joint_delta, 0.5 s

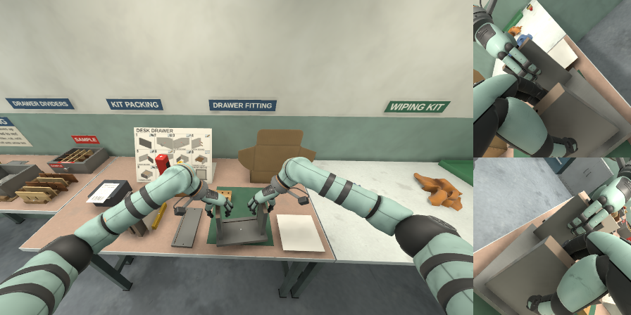R joints 61 43 -53 89 120 -81 -27, 474 -74 139, 0 1 -100, -13 99 0, 40, tips 13 13 104, 17 65 105, 3 65 106. L joints 47 39 -38 102 103 -87 -2, 452 75 144, -1 -2 -100, -15 99 -2, 40, tips 13 -13 104, 17 -66 105, 4 -65 105. Torso joints 288. Base. Camera 126 3 630, 81 3 -59, 3 -100 0

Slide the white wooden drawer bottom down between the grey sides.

R526516504518526484529501t500500500i500500500m500500500 L541523502519542481541501t500500500i500500500m500500500 B500500500
